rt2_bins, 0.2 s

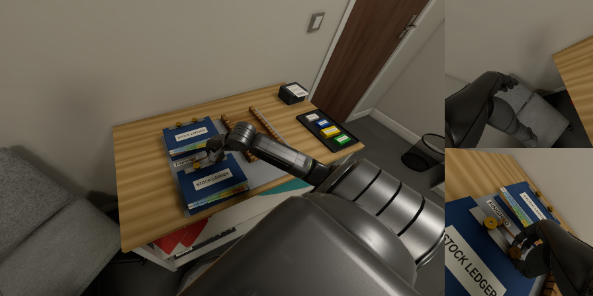R 407 -294 83, 0 0 -100, 100 10 0, 15, tips 7 32 123, 25 65 126, 3 60 124, -10 42 57, -22 41 51. L 525 172 441, 0 0 -100, -100 0 0, 96, tips 15 12 123, 21 -106 124, 4 -106 125, -13 -107 122, -28 -104 102. Base. Head -38 50. Camera 53 -49 663, 50 -40 -77, -62 -79 0

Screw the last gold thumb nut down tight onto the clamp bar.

0 128 128 128 128 128 151 210 127 125 128 128 130 128 128 129 128 128 128 128 128 128 128 128 128 128 128 128 128 0 128 128 128 128 128 128 128 128 128 128 128 128 128 128 128 128 128 128 128 128
